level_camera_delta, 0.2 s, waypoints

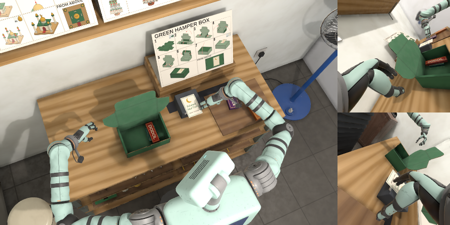R 294 1498 683, -4 99 14, -96 0 -29, 81, tips 12 -8 104, 18 86 105, 3 86 105. L -256 1411 491, 34 91 26, -37 38 -85, 32, tips 13 -17 105, 17 -62 106, 3 -62 105. Base. Camera 1604, 5 92 39, 100 -6 0

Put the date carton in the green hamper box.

R547511525502502500500t500500500i500500501m500500500 L500500500500500500501t500500500i500500500m500500500
